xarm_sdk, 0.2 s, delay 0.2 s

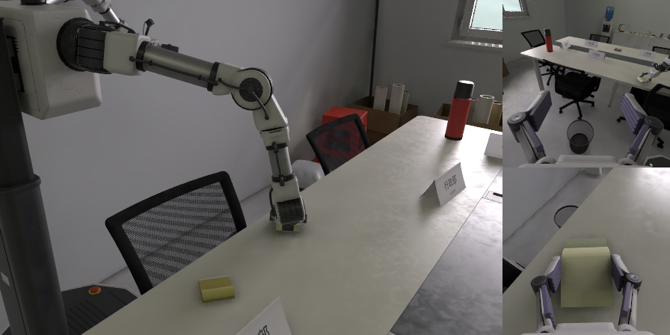R 420 -590 774, 66 43 -61, 55 -84 0, 67. L 699 199 1133, 35 -92 -16, -93 -36 5, 96. Camera -538 -1201 1462, 71 56 -42, 63 -78 2
right.set_servo_cartesian([420.3, -589.9, 774.3, -179.8, -52.4, 33.0])
right.set_gripper_position(597)
left.set_servo_cartesian([699.4, 198.8, 1132.7, 163.6, -80.3, -52.9])
left.set_gripper_position(850)

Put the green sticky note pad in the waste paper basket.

right.set_servo_cartesian([474.9, -550.1, 843.2, -174.6, -55.0, 32.8])
right.set_gripper_position(510)
left.set_servo_cartesian([699.2, 199.1, 1132.8, 163.7, -80.4, -52.9])
